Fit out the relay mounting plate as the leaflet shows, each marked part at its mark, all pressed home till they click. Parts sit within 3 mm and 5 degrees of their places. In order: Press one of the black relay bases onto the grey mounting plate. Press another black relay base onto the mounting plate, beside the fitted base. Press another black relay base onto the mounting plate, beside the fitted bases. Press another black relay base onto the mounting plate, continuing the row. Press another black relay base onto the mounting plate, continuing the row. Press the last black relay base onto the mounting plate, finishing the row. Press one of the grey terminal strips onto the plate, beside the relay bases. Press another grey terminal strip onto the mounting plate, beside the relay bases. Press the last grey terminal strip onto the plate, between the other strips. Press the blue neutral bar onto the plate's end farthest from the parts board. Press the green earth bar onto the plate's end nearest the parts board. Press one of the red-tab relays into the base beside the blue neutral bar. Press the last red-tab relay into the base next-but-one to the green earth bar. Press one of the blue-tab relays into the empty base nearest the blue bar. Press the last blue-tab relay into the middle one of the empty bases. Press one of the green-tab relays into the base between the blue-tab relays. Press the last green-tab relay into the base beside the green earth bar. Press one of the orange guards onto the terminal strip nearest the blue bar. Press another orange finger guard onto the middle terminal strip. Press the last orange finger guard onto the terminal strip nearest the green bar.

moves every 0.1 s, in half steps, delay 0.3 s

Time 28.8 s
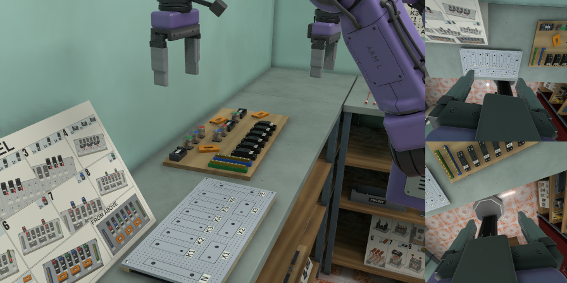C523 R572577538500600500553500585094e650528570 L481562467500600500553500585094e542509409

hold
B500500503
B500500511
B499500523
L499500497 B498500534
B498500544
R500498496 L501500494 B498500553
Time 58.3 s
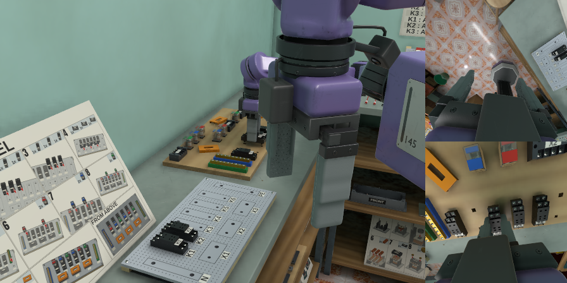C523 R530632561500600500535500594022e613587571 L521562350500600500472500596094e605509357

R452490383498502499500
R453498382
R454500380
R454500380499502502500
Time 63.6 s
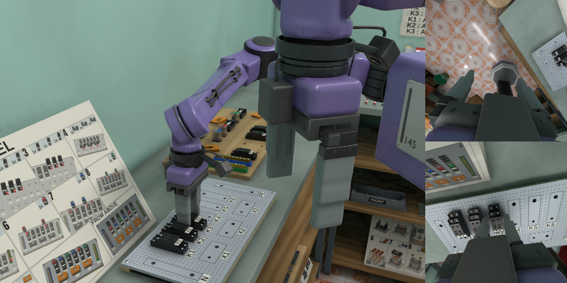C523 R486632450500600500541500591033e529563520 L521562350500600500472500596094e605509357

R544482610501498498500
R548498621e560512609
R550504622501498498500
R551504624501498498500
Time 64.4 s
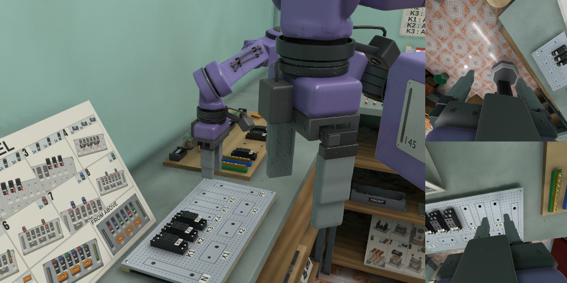C523 R500623483499600499539501592033e546561550 L521562350500600500472500596094e605509357

R552506623502498496500
R549506624
R549506624501498498500e615540537
R551506624503498499500
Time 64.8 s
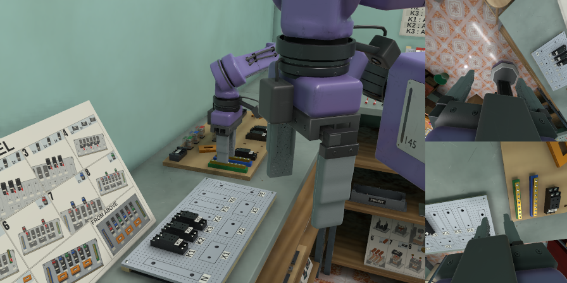C523 R509623506499600499539501592033e564567566 L521562350500600500472500596094e605509357

R551506624503498499500
R552506623
R551506624501498498500
R551506624
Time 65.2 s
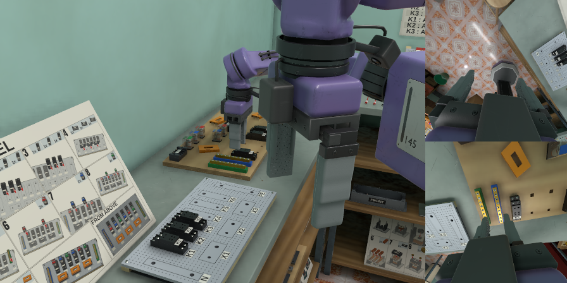C523 R517624528499600499537501593033e586575573 L521562350500600500472500596094e605509357

R549506624
R549508619503498499500e571532484
R545512613e558532483
R537522587e542530484
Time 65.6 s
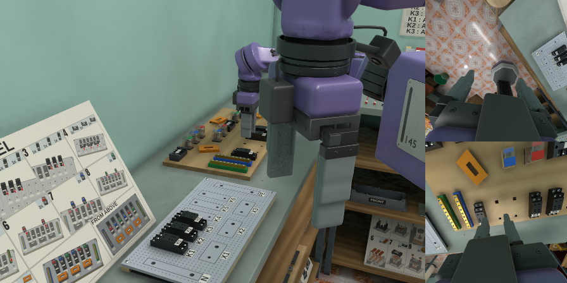C523 R526625551499600499536501593033e605581574 L521562350500600500472500596094e605509357

R527526561
R514522533
hold
hold
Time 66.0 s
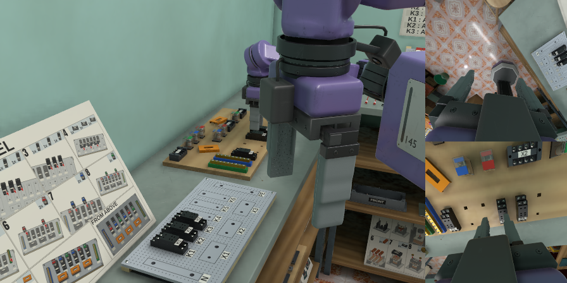C523 R534628569499600500535501594033e616587571 L521562350500600500472500596094e605509357

hold
R500516500
R500534500
R500542500
R500536500
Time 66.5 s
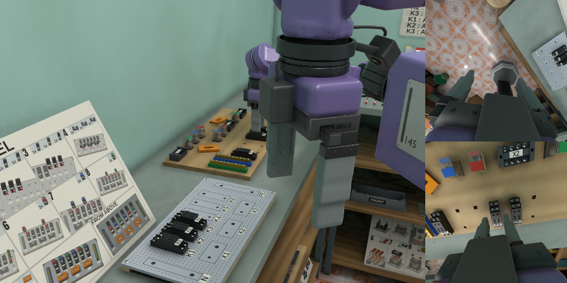C523 R535630572500600500535500594033e618589570 L521562350500600500472500596094e605509357

R501520498
R501508498
hold
hold
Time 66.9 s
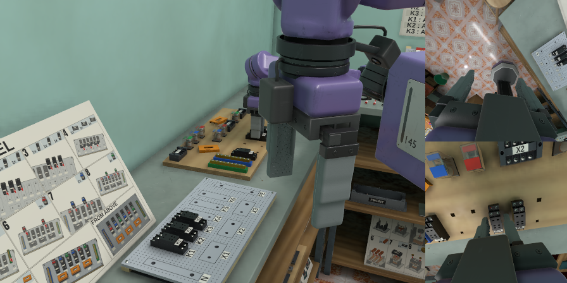C523 R535636572500600500535500594033e618591569 L521562350500600500472500596094e605509357

hold
R500500500500500500467
hold
hold
hold
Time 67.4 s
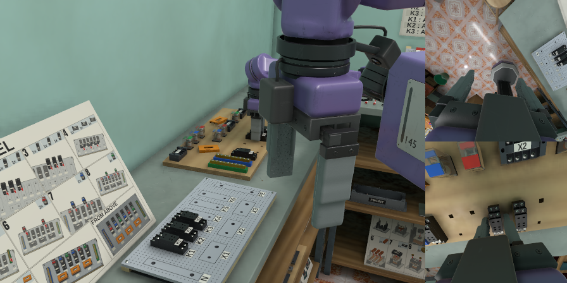C523 R535637572500600500535500594033e618591569 L521562350500600500472500596094e605509357

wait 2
R500486500e497500501
R500468500e497494503
R499442497e492480507
R496424489e488466512
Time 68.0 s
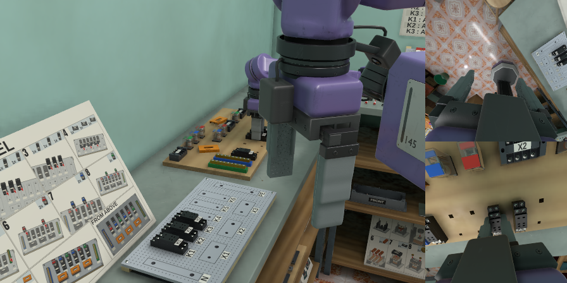C523 R535637572500600500535500594022e618591569 L521562350500600500472500596094e605509357

R484430458
R469450420
R457476392
R453490382498502499500
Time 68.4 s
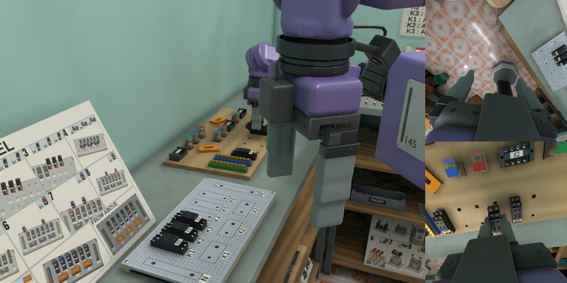C523 R534626571499600500536500593022e617588570 L521562350500600500472500596094e605509357

R454498380
R454500380
R454500380499502502500
R454500380
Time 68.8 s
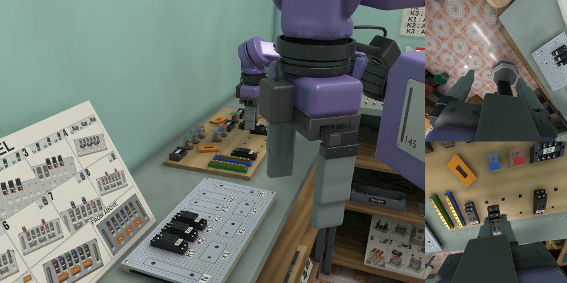C523 R527622552500600501536499593022e608581574 L521562350500600500472500596094e605509357

R454502380
R453502382497502501500
R451500381
R452500379497502501500
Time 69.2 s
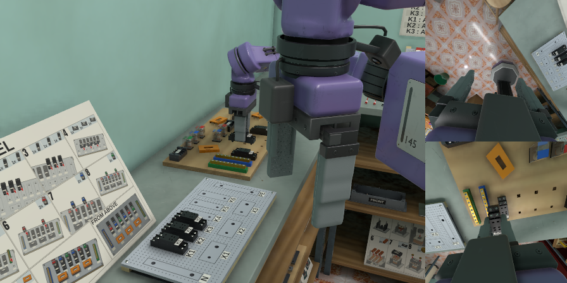C523 R519622530500600501537499593022e592575574 L521562350500600500472500596094e605509357

R452500379499502502500
R454500380499502502500
R453500382499502502500
R451500381
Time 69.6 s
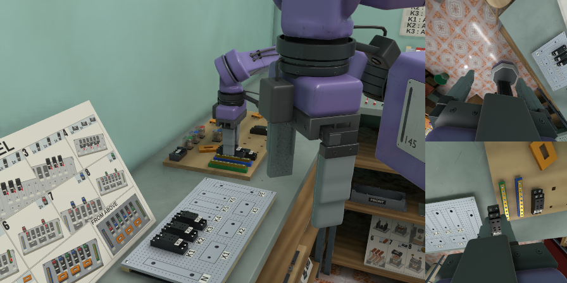C523 R510622508501600500538499593022e571569569 L521562350500600500472500596094e605509357

R451500381499502502500
R451500381
R452502383499502502500e426486402
R455506391499502502500e438494405
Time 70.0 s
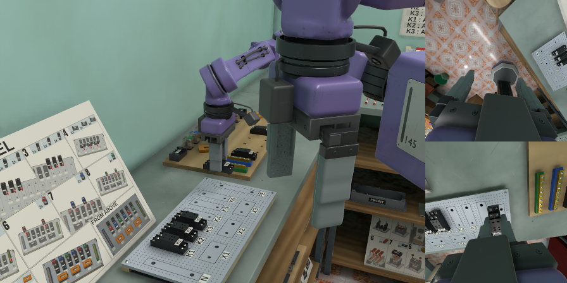C523 R502623486501600501539499592022e551564557 L521562350500600500472500596094e605509357

R465512413e455502425
R475518440
R485514471
hold
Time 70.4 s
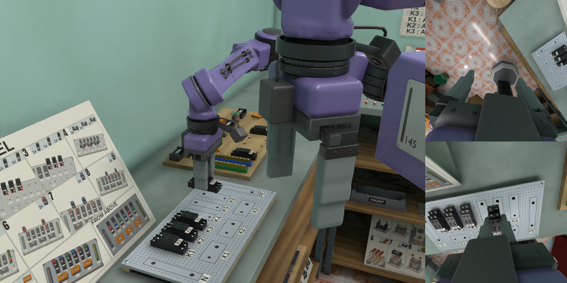C523 R494623465501600501540499592022e537560539 L521562350500600500472500596094e605509357

R497500501
hold
hold
R500516500
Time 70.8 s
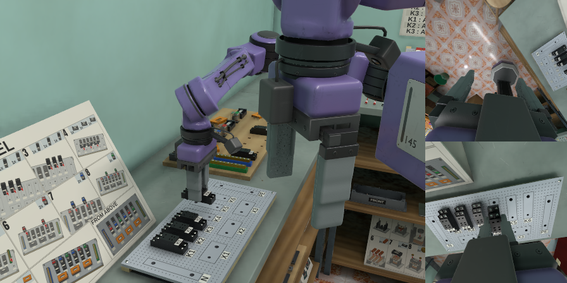C523 R491626460500600500540500592022e533561531 L521562350500600500472500596094e605509357

R500530500
R500538500
R498534499
R500528500497502501500
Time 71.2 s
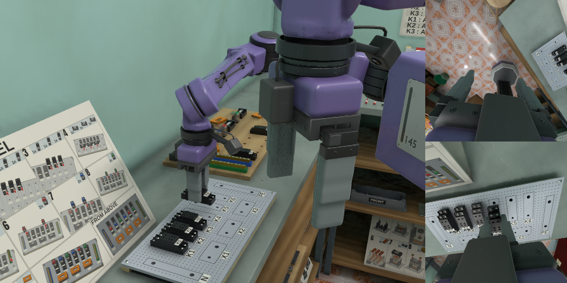C523 R491627460500600501540499592022e533561531 L521562350500600500472500596094e605509357

R500524500
R500522500
R500522500e498518499
R500522500
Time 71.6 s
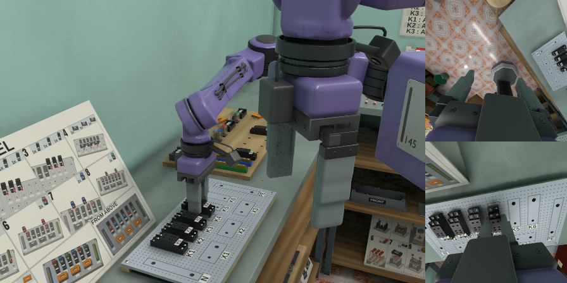C523 R491633460500600500541500591022e533564531 L521562350500600500472500596094e605509357

R500526500
hold
R500522500
R500510500
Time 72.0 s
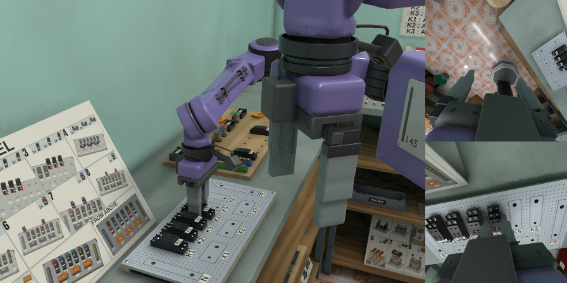C523 R491635460499600499541501591022e533566531 L522562350500600500472500596094e605509357

R500496500
R500494500
hold
hold
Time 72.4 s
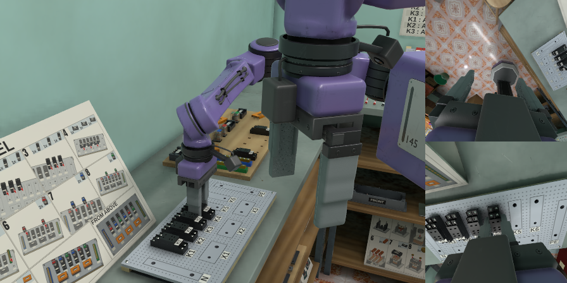C523 R491635460500600500541500591022e533566531 L521562350500600500472500596094e605509357

hold
hold
R500494500500500500511
hold
hold
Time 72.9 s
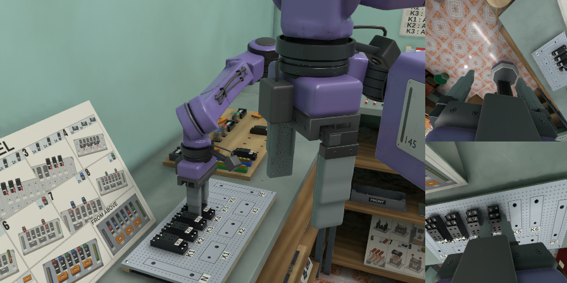C523 R491635460500600500541500591022e533565531 L521562350500600500472500596094e605509357

R502500501
R502498501
R500476500
R502454505
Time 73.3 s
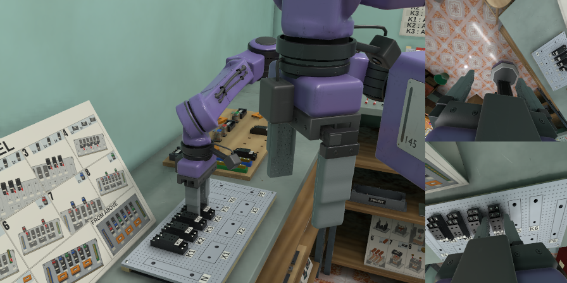C523 R491634460500600500541501591033e533565531 L521562350500600500472500596094e605509357

R513438530e518478532
R525440560e531482556
R537460592500498500500e551494585
R545482613501496498500e567506599
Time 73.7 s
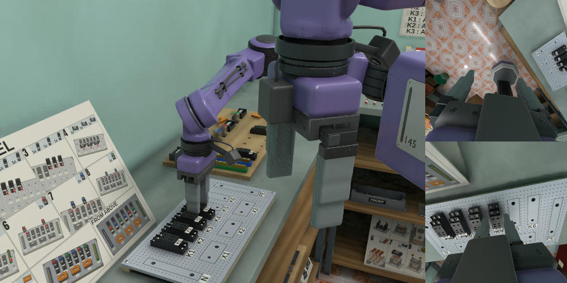C523 R491631460500600500541500591033e533563532 L521562350500600500472500596094e605509357

R549500624501496498500e578516599
R549506624e586520595
R551508624501498498500e594528587
R551508624501496498500
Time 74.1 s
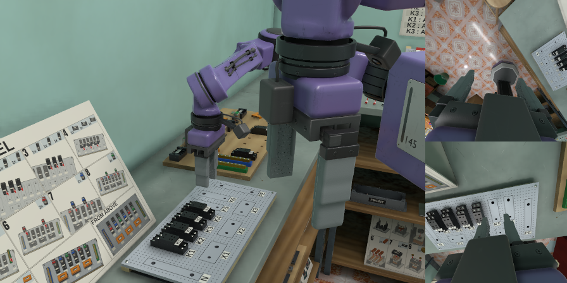C523 R497623474499600499540501592033e542561546 L521562350500600500472500596094e605509357

R551508624
R551508624
R551508624503498499500
R551508624
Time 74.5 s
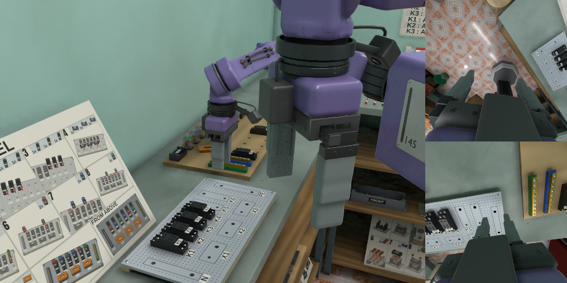C523 R506624497499600499538501592033e559566562 L521562350500600500472500596094e605509357

R548510621503496499500
R545514613
R536522589
R525528560
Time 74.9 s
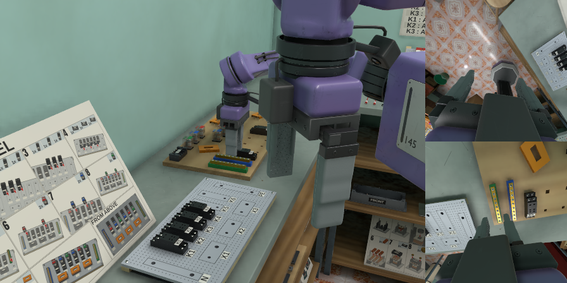C523 R514625519499600499537501593033e580573572 L521562350500600500472500596094e605509357

R514522533
hold
hold
hold
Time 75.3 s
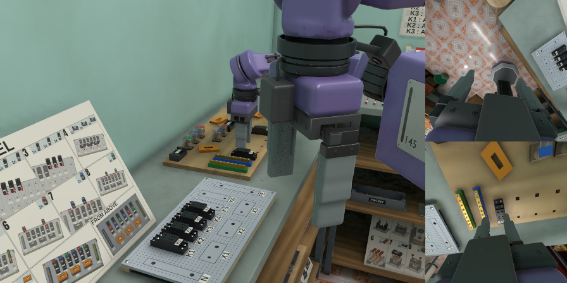C523 R521628536499600499536501593033e596578574 L521562350500600500472500596094e605509357

R500500500
R500504500
R500518500
R500534500
R500540500
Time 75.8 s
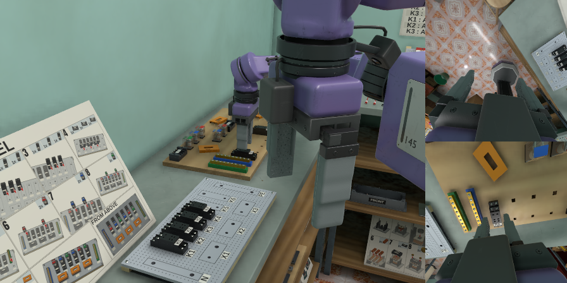C523 R522630538500600500536500593033e598578574 L521562350500600500472500596094e605509357

R500534500500498500500
R500522500
hold
hold
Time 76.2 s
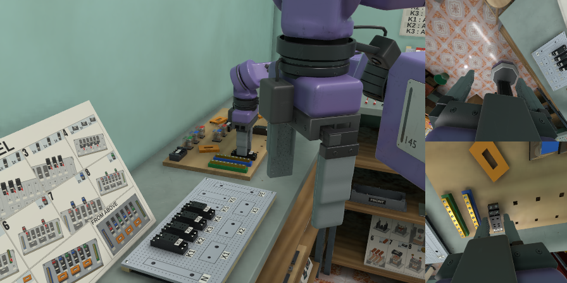C523 R522635538500600500536500593033e597579574 L521562350500600500472500596094e605509357

hold
R500498500500500500467
hold
hold
R500500500
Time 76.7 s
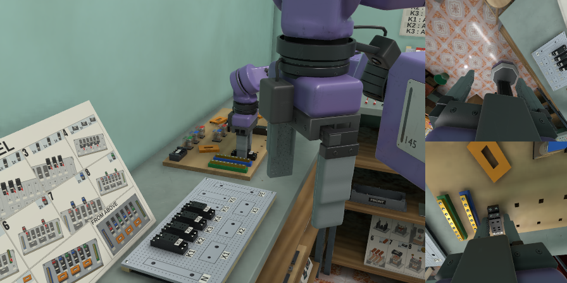C523 R522637538500600500535500594033e597579574 L521562350500600500472500596094e605509357

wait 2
R500486500
R501470498
R498444495
R496430485
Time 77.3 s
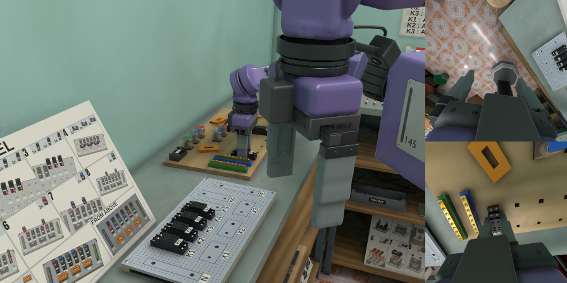C523 R522637538500600500535500594022e597579574 L521562350500600500472500596094e605509357

R482436452500502500500
R468456417
R457478392501502498500
R454490384498502499500
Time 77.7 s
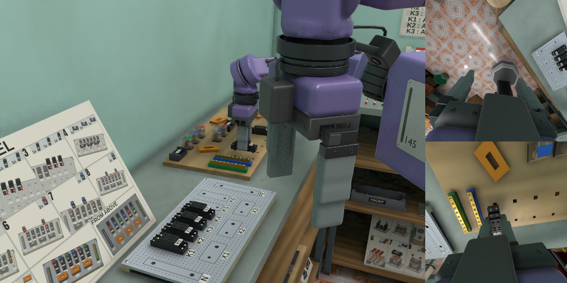C523 R521629537500600500535500594022e597578574 L521562350500600500472500596094e605509357

R453496382498504499500
R456498381
R456500381499504502500
R455500383
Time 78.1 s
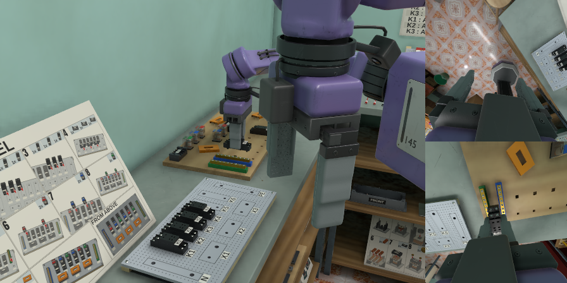C523 R515623520501600501536499593022e580572572 L521562350500600500472500596094e605509357

R453500382499504502500
R455500383e408476423
R456504385497504501500e418484420
R459506393e427492418
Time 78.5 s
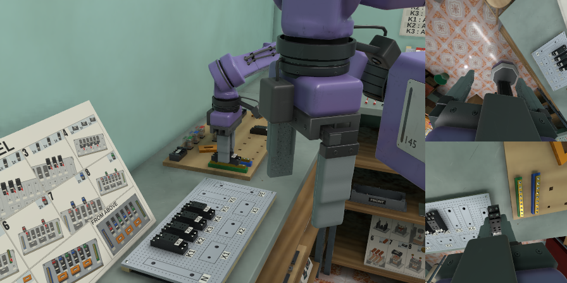C523 R507623498501600501538499592022e559566563 L521562350500600500472500596094e605509357

R466512416
R478518443
R487516470
hold
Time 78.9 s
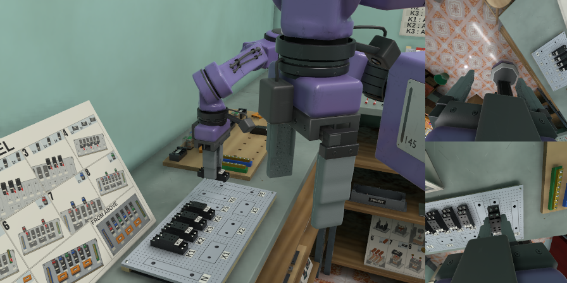C523 R499623477501600500540499592022e543562548 L521562350500600500472500596094e605509357

hold
hold
hold
R500514500
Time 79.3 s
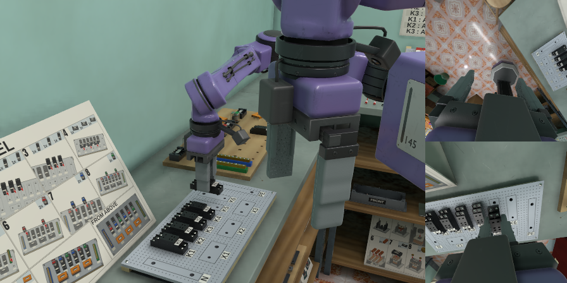C523 R495626470500600500540500591022e538562541 L521562350500600500472500596094e605509357

R500530500
R501538503
R502536501
R500528500
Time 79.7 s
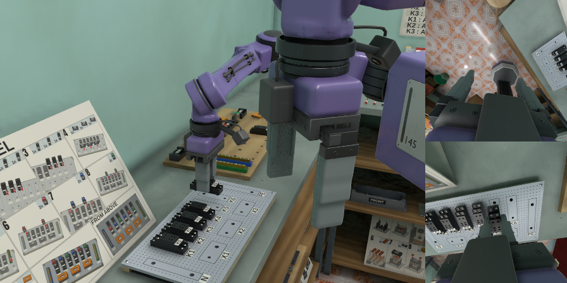C523 R495626470500600500540500591022e538562541 L521562350500600500472500596094e605509357

R500524500
R500522500
R500520500
R500522500
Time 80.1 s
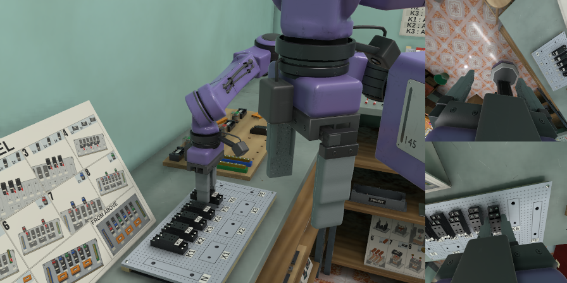C523 R496633470500600500540500591022e538564541 L521562350500600500472500596094e605509357

R500524500e498516499
R500526500
R500522500
R500508500
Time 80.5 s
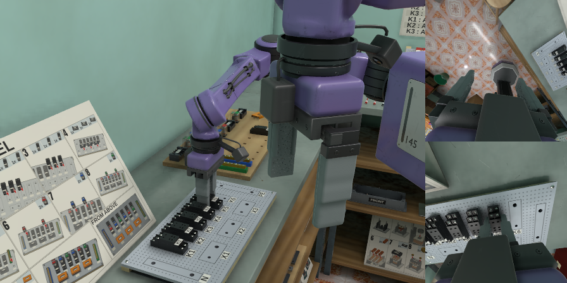C523 R495635470500600499540501591022e538565541 L521562350500600500472500596094e605509357

R500496500
R500492500
hold
hold
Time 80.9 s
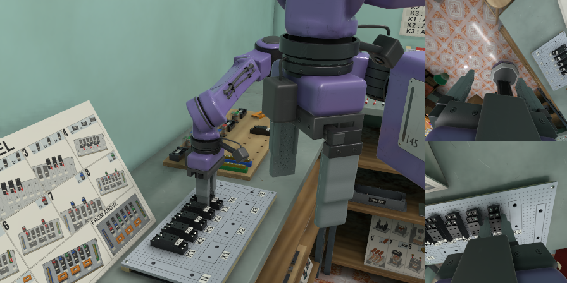C523 R496635470500600500540500591022e538566541 L522562350500600500472500596094e605509357

R500492500
hold
R500492500500500500511
hold
hold
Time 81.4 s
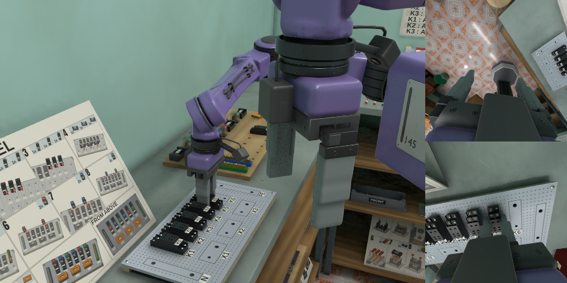C523 R496635470500600500540500591022e538566541 L521562350500600500472500596094e605509357

hold
R500498500
R500478500
R502452505
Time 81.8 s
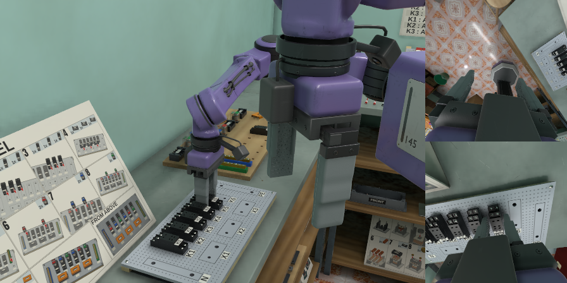C523 R495634470500600499540501591033e538565541 L521562350500600500472500596094e605509357

R513436530
R526438563e541490554
R538460594
R544482615501498498500
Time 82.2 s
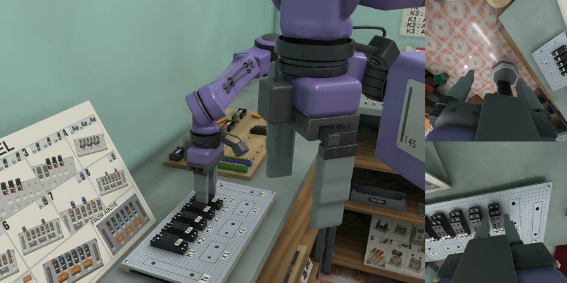C523 R495631470500600500540501591033e538564541 L521562350500600500472500596094e605509357

R548500625
R550504626
R550506626
R551506624503498499500
